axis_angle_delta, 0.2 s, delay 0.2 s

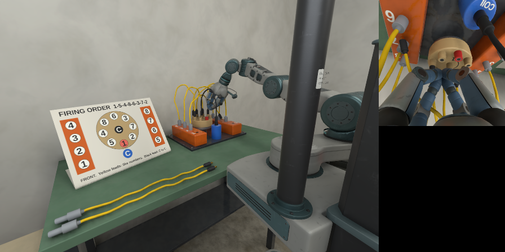R 629 -10 181, 45 26 -86, 16 92 36, 1, tips 0 -10 159, 11 0 160, 0 10 159, -11 0 159. Base. Camera -284 476 355, 90 -33 -27, -36 -93 -5

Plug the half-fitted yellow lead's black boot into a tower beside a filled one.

position: 0.0 0.0 0.0; gripper: 0.0; thumb: 0.0 0.5 -0.3; index: -1.0 0.0 -0.5; middle: 0.0 -0.9 -0.5; ring: 0.7 0.0 -0.4
base: 0.0 0.0 0.0
